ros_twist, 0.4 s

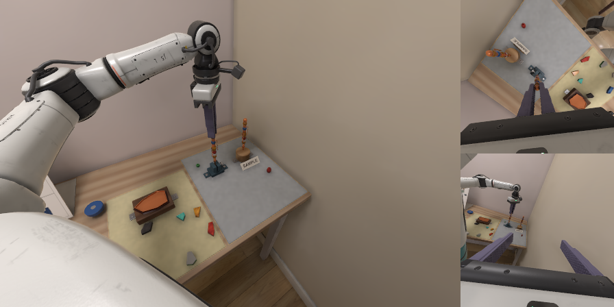R 279 -334 488, 67 66 -34, 74 -62 26, 128. L 521 303 194, 0 0 -100, -94 -33 0, 13. Base. Head 28 43. Camera 143 39 519, 65 34 -68, 46 -89 0

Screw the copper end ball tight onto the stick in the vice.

right_twist: {linear: {x: 0.000, y: 0.000, z: 0.000}, angular: {x: 0.00, y: 0.00, z: 0.00}}
right_gripper: {position: 0.128}
left_twist: {linear: {x: -0.002, y: 0.001, z: 0.000}, angular: {x: 0.01, y: 0.00, z: -1.91}}
left_gripper: {position: 0.009}
cmd_vel: {linear: {x: 0.000, y: 0.000}, angular: {z: 0.000}}
head: {pan: 0.00, tilt: 0.00}
